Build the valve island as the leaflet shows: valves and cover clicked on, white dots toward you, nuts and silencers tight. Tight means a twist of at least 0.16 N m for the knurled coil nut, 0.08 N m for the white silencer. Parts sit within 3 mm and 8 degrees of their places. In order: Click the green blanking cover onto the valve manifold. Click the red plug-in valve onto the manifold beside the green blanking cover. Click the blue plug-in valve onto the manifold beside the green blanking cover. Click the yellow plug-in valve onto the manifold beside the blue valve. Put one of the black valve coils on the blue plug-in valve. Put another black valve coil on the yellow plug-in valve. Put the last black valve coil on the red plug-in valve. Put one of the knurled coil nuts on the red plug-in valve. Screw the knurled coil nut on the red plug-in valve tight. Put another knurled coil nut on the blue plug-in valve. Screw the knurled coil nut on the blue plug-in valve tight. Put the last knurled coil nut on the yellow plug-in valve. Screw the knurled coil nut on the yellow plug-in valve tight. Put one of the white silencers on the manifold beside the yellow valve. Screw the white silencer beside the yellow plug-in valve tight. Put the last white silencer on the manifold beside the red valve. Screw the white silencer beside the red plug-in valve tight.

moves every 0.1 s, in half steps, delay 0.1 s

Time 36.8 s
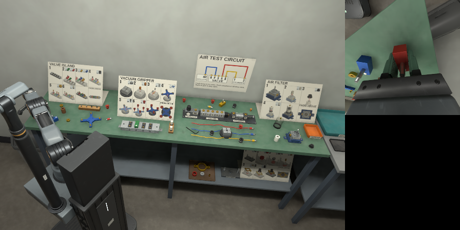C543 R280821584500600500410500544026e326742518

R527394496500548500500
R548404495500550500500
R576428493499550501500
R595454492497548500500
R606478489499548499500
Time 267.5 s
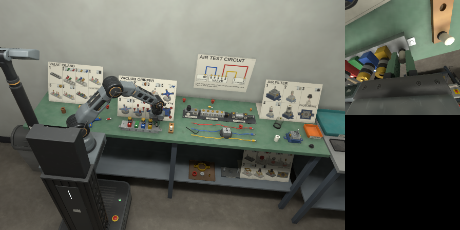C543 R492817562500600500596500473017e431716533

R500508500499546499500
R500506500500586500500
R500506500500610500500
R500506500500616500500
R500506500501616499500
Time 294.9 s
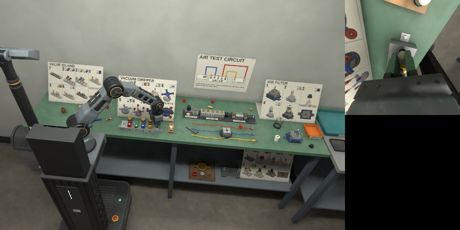C543 R492818562500600499514499401017e432717533

R500500500500614500500
R500500500501614499500
R499500501500614497500
R499500501499614499500
R499500501500614500500
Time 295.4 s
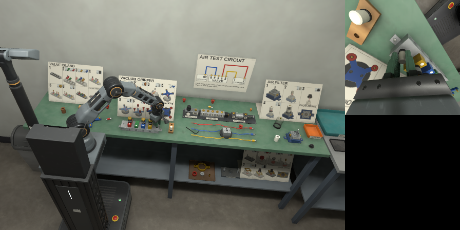C543 R492818562500600499422499437017e432717533

R500500500501614499500
R500500500501608499500
R500500500500570500500
R500500500500528500500
hold
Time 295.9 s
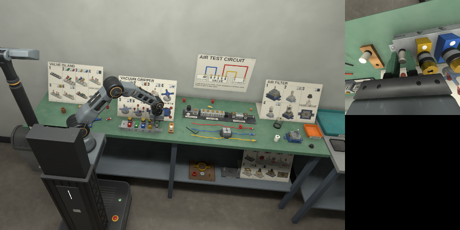C543 R492819562500600499401500514017e432717533

hold
R500500500500502500515
R500500500500502500505
hold
hold
R500496500
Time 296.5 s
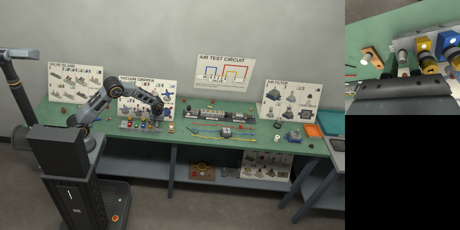C543 R492819562500600499401500515025e432717533

R500478500
R500456500500496500500
R506438500500480500500
R513432499500460500514
R530442496500446500500
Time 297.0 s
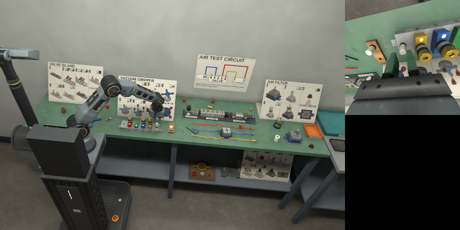C543 R494807562500600499400500501022e428713531

R544458494500442500500
R557476492500440500500
R562490492500438500500
R564502491500438500500
R562514492500440500500
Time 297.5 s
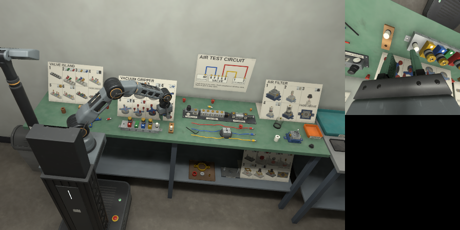C543 R508801560500600500414500448036e435719530

R554530492500440500500
R543542495500440500500
R527546496500448500500
R513540499499460499500
R504528499499474499500
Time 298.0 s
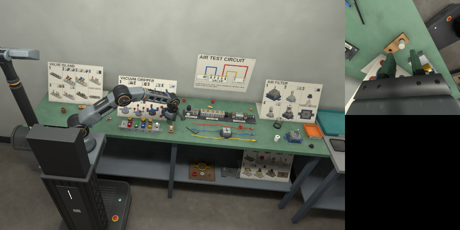C543 R518811559499600499448499414036e443731532

R501516501500484500500
R501506501
R500502500500498500500
hold
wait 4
R500510500
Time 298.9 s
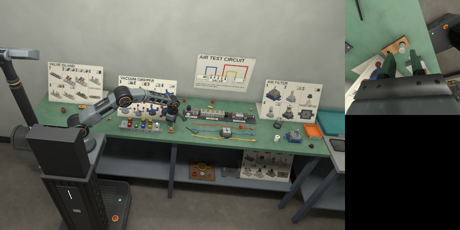C543 R518813559500600499455499411036e444732532

R500520500
R499528501
R499528501
R500526500
R500526500
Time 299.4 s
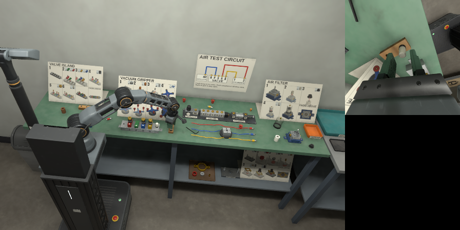C543 R518818559499600499455499411036e445734532

R500522500
R500516500
hold
hold
R500500500500500500474
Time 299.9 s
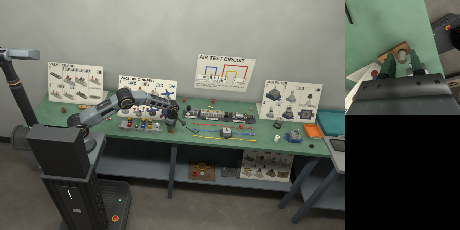C543 R518823559499600499455499411036e446736533

hold
hold
hold
hold
hold
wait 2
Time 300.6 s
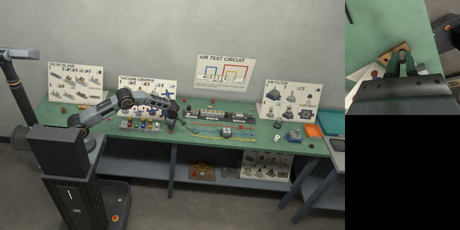C543 R518823559499600499455499411017e446736533

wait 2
R500476500500498500500
R500448500500492500500
R496416501501476499500
R487402501500458500500
R467398504500446500500
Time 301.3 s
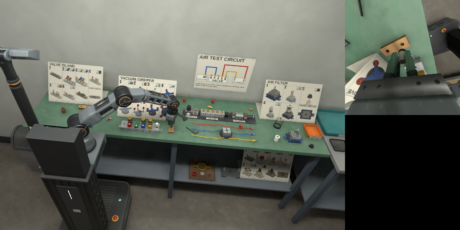C543 R517807559500600500470500405017e442729531

R442410506499444501500
R415436510499446501500
R399462511499446501500
R389484512500446500500
R387496512501446501500
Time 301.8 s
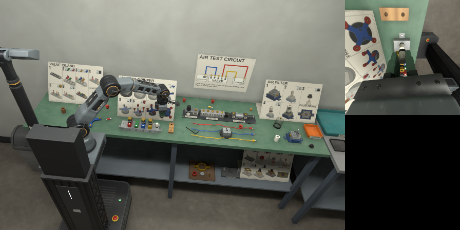C543 R495793562501600499519499402017e425709529

R385500514500444503500
R387500512499444501500
R387500512499446501500
R385502514499446501500
R385502514500446503500
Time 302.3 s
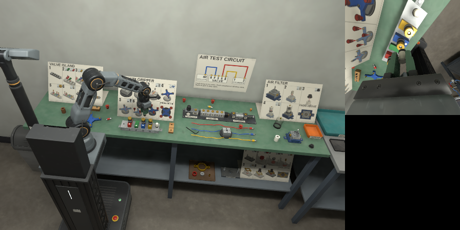C543 R465793565501600499564499423017e406698525

R387502512501446501500
R387508512500446500500
R392518512499446501500
R412530510499454501500
R440538508500464503500
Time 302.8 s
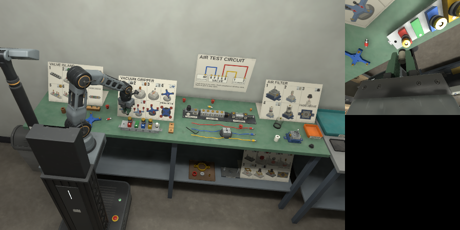C543 R438796568501600499592499461017e392693520

R467534504501476501500
R487524501501486501500
R497512500500494500500
hold
hold
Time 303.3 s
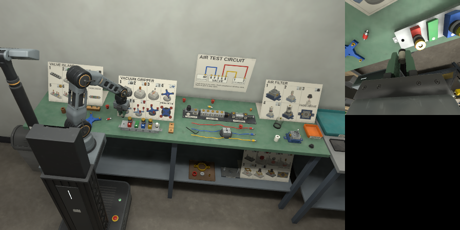C543 R434801568500600499596500473017e393694522

R500500500
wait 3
R500524497
R500548497
R501560499499500501500
R501554499
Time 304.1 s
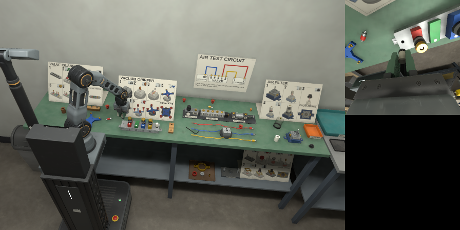C543 R434808568500600499596500473017e397696527

R500542497
R499528499
R500516500
R500510500
R500510500
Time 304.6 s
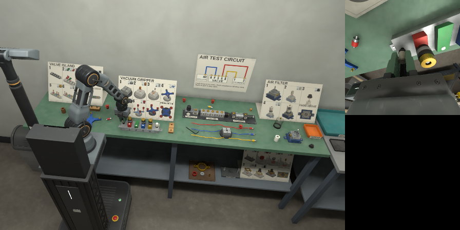C543 R434816568500600499596500473017e401698531

R500512500500506500500
R500508500500546500500
R500506500500588500500
R500506500500610500500
R500506500500614500500
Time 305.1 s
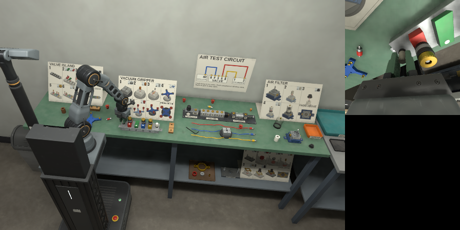C543 R434817568499600499577500436017e401698532

R500506500500616500500
R500506500499616499500
R500506500499616499500
R500506500500616500500
R500506500500616500500
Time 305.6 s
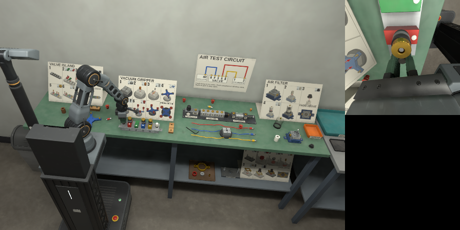C543 R434818568499600499485499401017e402699532

R500506500499616499500
R500506500499616499500
R500506500500616500500
R500506500500618500500
R500504500499616499500
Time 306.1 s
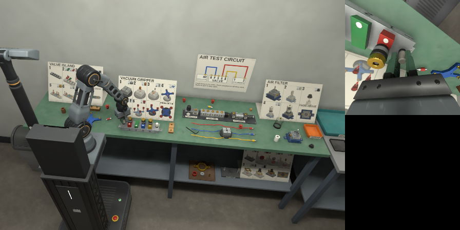C543 R434818568499600500407499463017e402699532

R500504500499616499500
R500504500499608499500
R500504500500570500500
R500504500500528500500
hold
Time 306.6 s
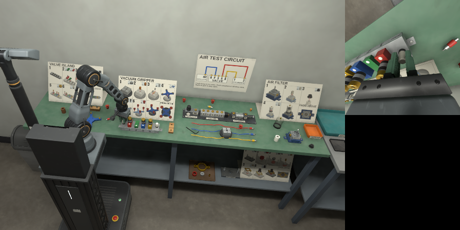C543 R434818568499600500409500542017e402699532

hold
R500500500
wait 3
R500500500500500500514
R500500500500500500506
hold
hold
R500500500500496500500
